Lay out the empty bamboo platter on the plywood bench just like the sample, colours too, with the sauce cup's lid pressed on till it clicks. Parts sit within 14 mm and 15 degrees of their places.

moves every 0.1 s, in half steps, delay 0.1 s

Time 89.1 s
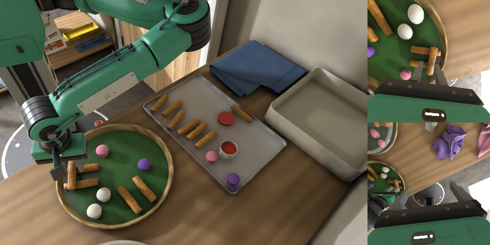C553 R388610292500600500407500462110e296567297 L438662331500600500401500485031e508584386

L585488566500526500500
L588494569500526500500
L589500571502526499500
L588500569500526500500
L588498569499526498500e524510619
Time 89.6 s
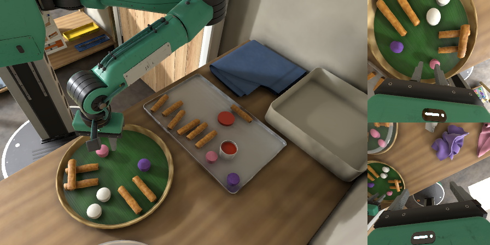C553 R388610292500600500407500462110e296566297 L461659349499600500401499510031e522585420

L588500569499526498500e514510617
L588502569502526499500e507514615
L588504569502526499500e500520613
L588504569500526500500
L587506567500526500500
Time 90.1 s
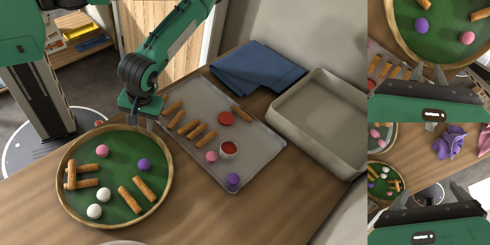C553 R388610292500600500407500462110e296566297 L484660367500600500406500533031e523589453

L579510562499526498500
L567510554499526498500
L552512542501522497500
L537514529502518499500
L516510515
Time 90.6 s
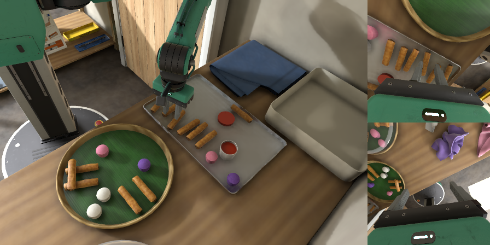C553 R388610292500600500407500462110e296566297 L502663381500600500415500553031e519593471

hold
L498496501499500498500
hold
L498500501
L501512502
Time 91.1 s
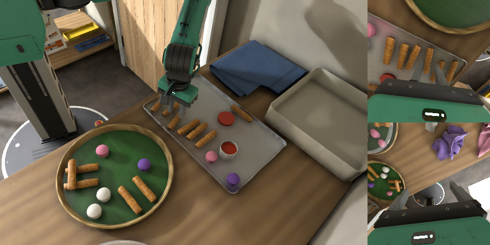C553 R388610292500600500407500462110e296566297 L504664382500600500417500555031e519594472

L501522502
L501528502500498500500
L501530502500498500497
L499528503
L499522503500500500497
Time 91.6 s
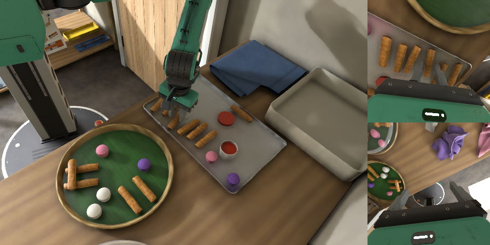C553 R388610292500600500407500462110e296566297 L505670382500600500416500555027e519594471

L498514501
L498510501499500498497
hold
L498500501500500500497
hold
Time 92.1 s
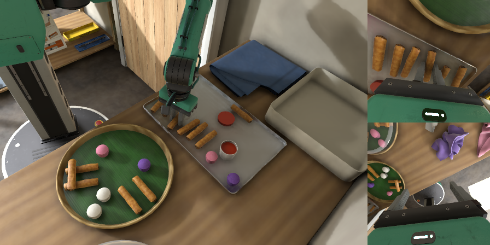C553 R388610292500600500407500462110e296566297 L505674383500600500416500555021e520594470

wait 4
L496496501
hold
L496496500
hold
hold
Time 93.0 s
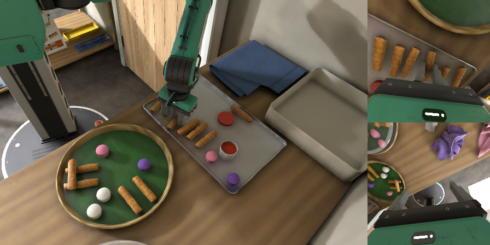C553 R388610292500600500407500462110e296566297 L504674382500600500416500555019e520594470

L499486503
L496474501500498500500
L493456498500492500500
L486444492500486500500
L466444472500482500500
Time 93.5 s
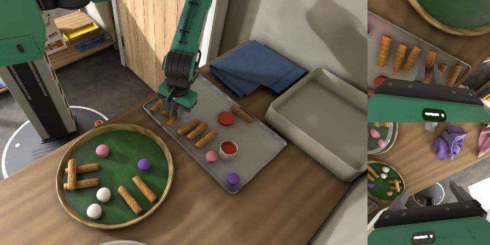C553 R388610292500600500407500462110e296566297 L503666382500600500414500550019e519594471

L442454454500478500500
Re500502500 L425468438500474500500e521476409
L421482433500474500500
L421490432499474498500
L417496433500474500500
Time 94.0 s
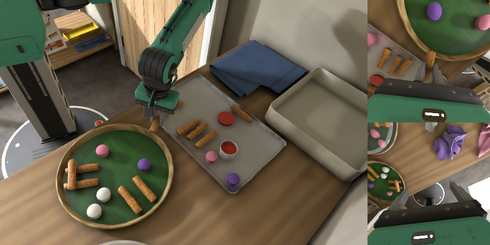C553 R388610292500600500407500462110e296566297 L488660368500600500405500532019e523589455

L417498433500474500500
L419500432500474500500e493480379
L420500434500474500500e488480383
L417500433498474501500e480486384
L417500433498476501500e471492383
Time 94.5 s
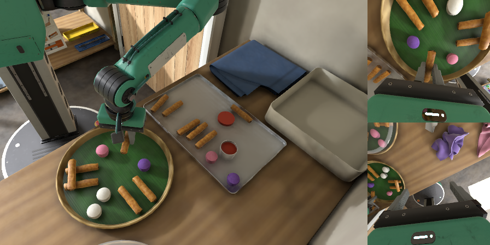C553 R388610292500600500407500462110e296566297 L467660350500600500400500509019e523585424

L420504436500476500500e467496391
L426504440500474500500e465496402
L435506447498474501500
L448506460498478501500
L464506473498484501500
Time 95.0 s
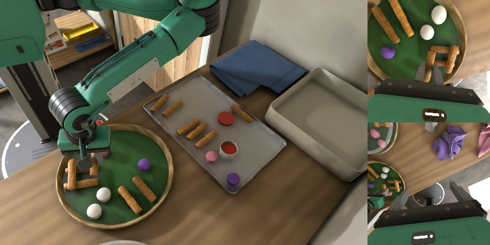C553 R388610292500600500407500462110e296566297 L449662334500600500401500486019e514583398

L482504486500490500500
hold
hold
hold
hold
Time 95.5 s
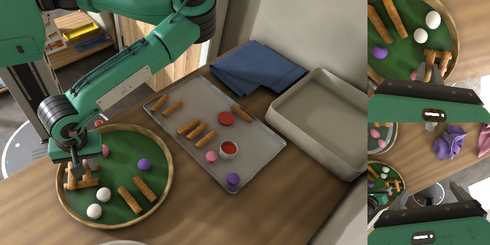C553 R388610292500600500407500462110e296566297 L446662331500600500402500480019e511584392

hold
L501500502
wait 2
L499498503
hold
L499500503
L499508503
L499520503
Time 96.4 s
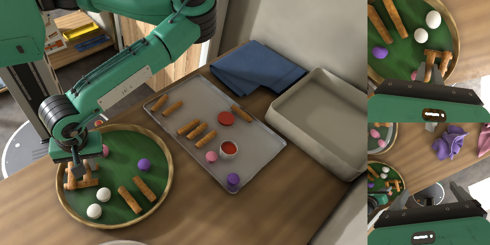C553 R388610292500600500407500462110e296566297 L446663332500600500402500480019e512584392

L499524503
L499522503
L498516501498500501500
L500510500
L501504502
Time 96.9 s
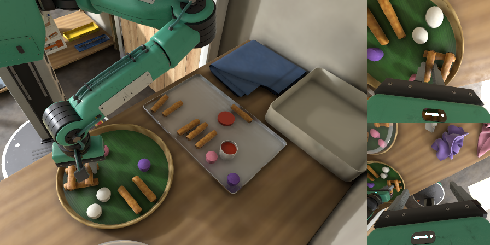C553 R388610292500600500407500462110e296566297 L446669332500600500402500480019e512587391

hold
hold
hold
L498496501500500500508
L498494501
L498484501
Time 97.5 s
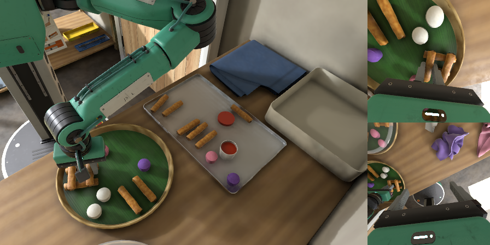C553 R388610292500600500407500462110e296566297 L446669332500600500402500480027e512587392

L501474504500502500500
L509462514500508500500
L521456526500518500504e515476533
L539462547500526500500e527480560
L558476568500530500500e534492585
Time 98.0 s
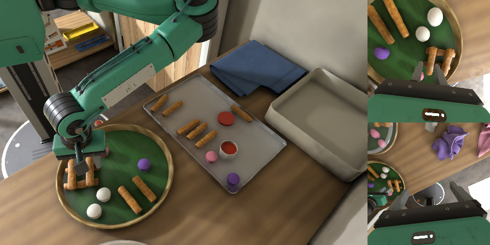C553 R388610292500600500407500462110e296566297 L448662334500600500401500486031e514584396

L569490581500532500500e537504604
L572494584500534500500e535508615
L572498582500534500500e527512618
L572500582502534499500e519514617
L572500582502534499500e512518622
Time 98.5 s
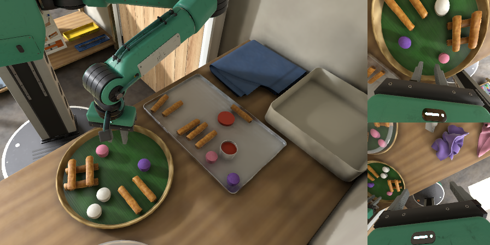C553 R388610292500600500407500462110e296566297 L467659356499600499402499519031e524585430

L572500582499532498500e503522627
L570502585499532498500e494524626
L570504585502534499500
L572504582502534499500
L571508580500534500500
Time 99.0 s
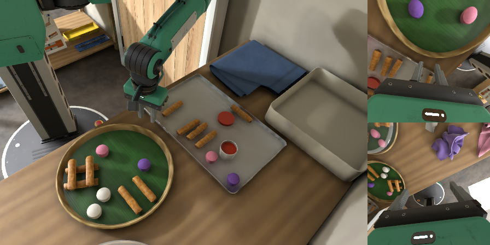C553 R388610292500600500407500462110e296566297 L486660377499600500412500547031e521592465

L564508574499534498500
L554512565499532498500
L540514549502528499500
L528514534502522499500
L513508518501514497500
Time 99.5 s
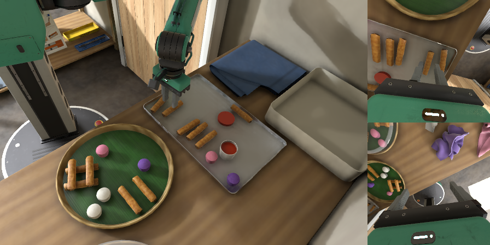C553 R388610292500600500407500462110e296566297 L500663393499600500427500568031e514596484

hold
hold
L498496501500500500500
hold
L498498501
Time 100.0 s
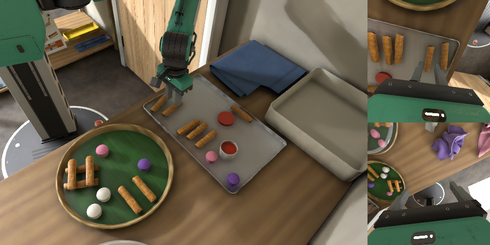C553 R388610292500600500407500462110e296566297 L502664395500600500431500573031e513597486

hold
hold
L496498500
hold
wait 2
L497510499
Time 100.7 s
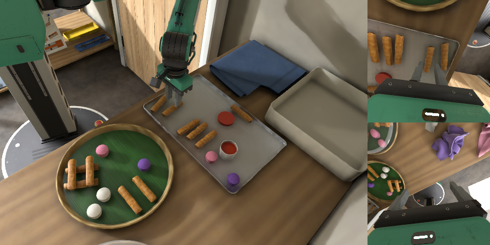C553 R388610292500600500407500462110e296566297 L501664395500600500431500573031e513597486

L497524499
L497532499
L496530500500500500497
L496526500
L498522501500500500497
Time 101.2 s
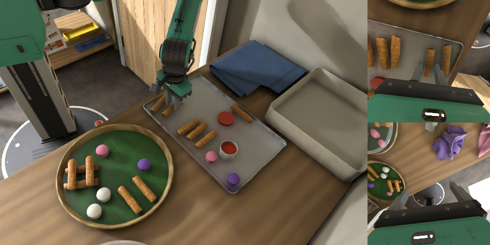C553 R388610292500600500407500462110e296566297 L501670394500600500431500573027e514596484

L499516503
L498510501498500501497
hold
L498498501499500498497
hold
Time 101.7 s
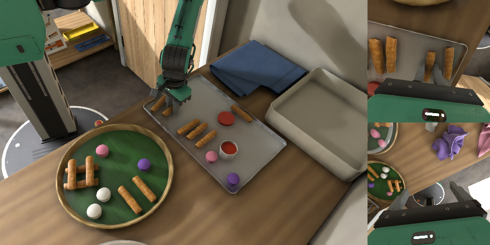C553 R388610292500600500407500462110e296566297 L501674394499600500431500573021e514596483

hold
hold
L498486501
L496472501500498500500
L489456493500492500500
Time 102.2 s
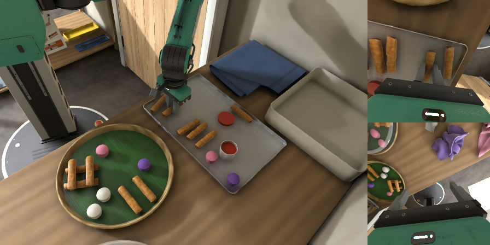C553 R388610292500600500407500462110e296566297 L501673394500600500431500573019e514596483

L478448482500486500500
L457456459500482500500
L434470437500478500500
L420482425502476499500
Re502502499 L417490422500474500500e536470369
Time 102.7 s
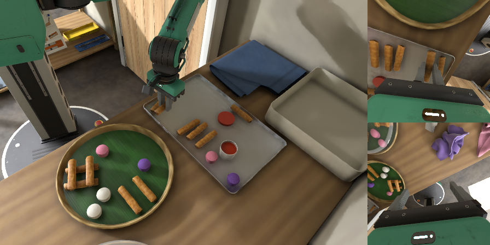C553 R388610292500600500407500462110e296566297 L491663384500600500421500561019e520593468

L415498423500474500500
L420500423500474500500
L423504431500474500500
L434506437498476501500
L448510453498478501500e495488412
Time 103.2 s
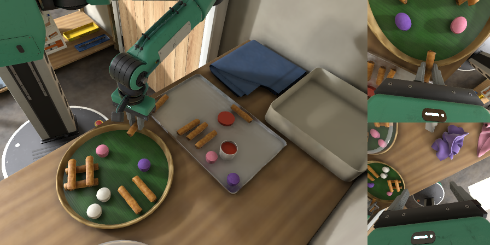C553 R388610292500600500407500462110e296566297 L471663365501600501409500541019e524587434

L464510467498482501500
L481504484
L492500497
L498498501
hold
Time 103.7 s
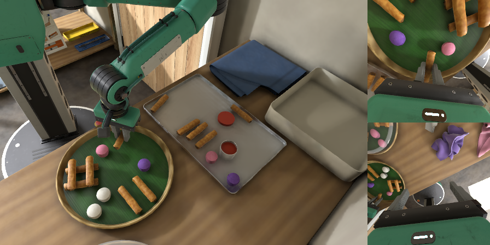C553 R388610292500600500407500462110e296566297 L465665359500600500405500532019e523586426

hold
hold
hold
L501498502
hold
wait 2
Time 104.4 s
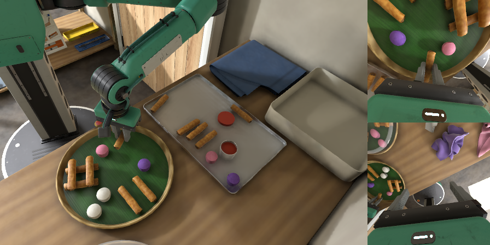C553 R388610292500600500407500462110e296566297 L465665359500600500405500532019e523586427

L496508501
L497516503
L497522503
L497522503500498500500
L499522503
L498520501
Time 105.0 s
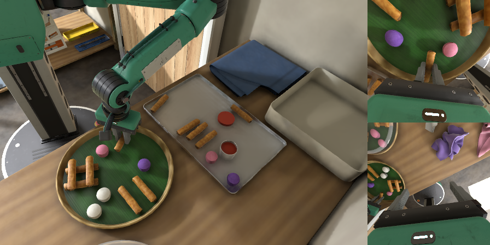C553 R388610292500600500407500462110e296566297 L465670359500600500405500532019e523589425

L498514501
L498508501
L498504501
hold
hold
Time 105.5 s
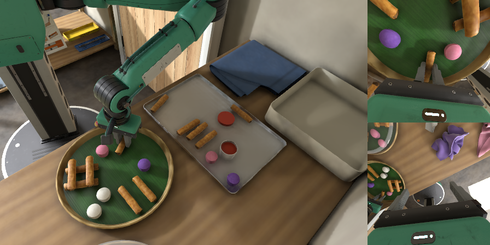C553 R388610292500600500407500462110e296566297 L465674359500600500405500532019e523590425

hold
L499498503500500500508
L499496503
hold
hold
L498492501
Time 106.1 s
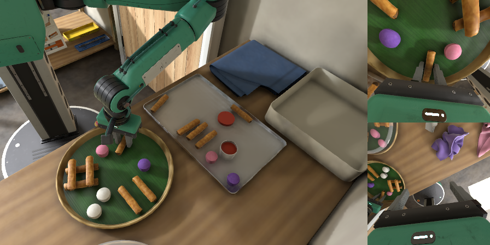C553 R388610292500600500407500462110e296566297 L465673359500600500405500532027e523590425

L498482501
L500466504500502500500
L504452511500506500500
L516450532500510500497
L533458558500512500500
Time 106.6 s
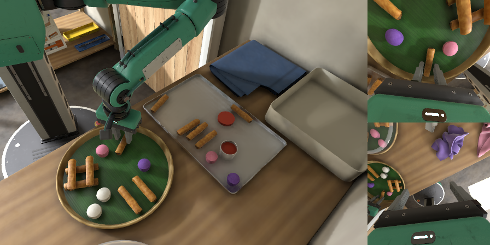C553 R388610292500600500407500462110e296566297 L465667360500600500406500533027e523588428

L547470579500512500500
L552482587500512500500
L553492589502514499500
L553500589502514499500
L549504584502514499500
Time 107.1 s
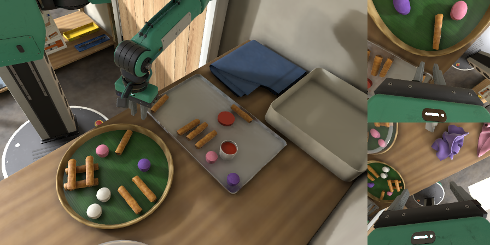C553 R388610292500600500407500462110e296566297 L477661379500600500410500544024e523591458

L544508577500512500500
L535510564500512500500e462524587
L527512548499510498500e469522561
L515508529501508497500
L507502512
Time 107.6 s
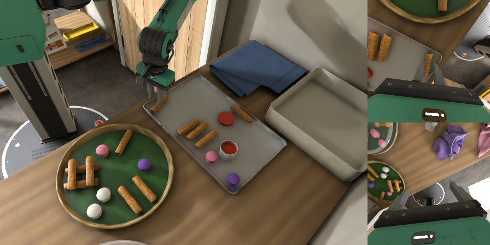C553 R388610292500600500407500462110e296567297 L488664397500600499416500554024e512598487

hold
L498498501
hold
hold
L497512499
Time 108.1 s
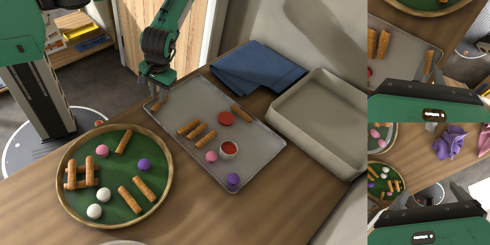C553 R388610292500600500407500462110e296567297 L488664398500600500416500555024e512598487

L499526498
L500532500
L498530501
L498528501
L498524501
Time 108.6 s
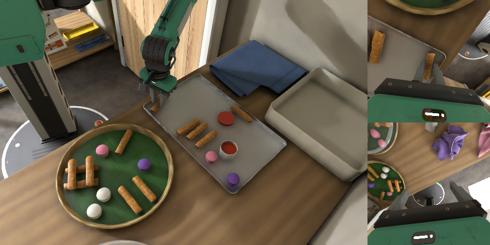C553 R388610292500600500407500462110e296566297 L489672398500600500416500555024e514597485

L498516501
L498508501
L498504501
hold
hold
